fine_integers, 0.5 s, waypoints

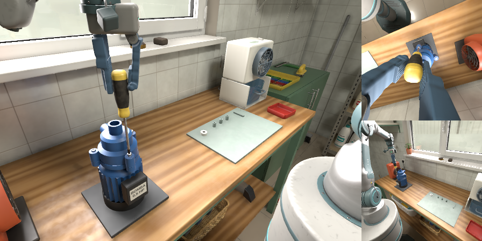R 308 467 375, 1 -1 -100, 25 97 -1, 28. Base. Camera -127 487 539, 81 -31 -50, -35 -94 3
30827,46714,37521,3873,31090,-173,2835,0,0,0

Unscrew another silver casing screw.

28812,47031,37321,-13254,28413,-23,47,50,-25,0
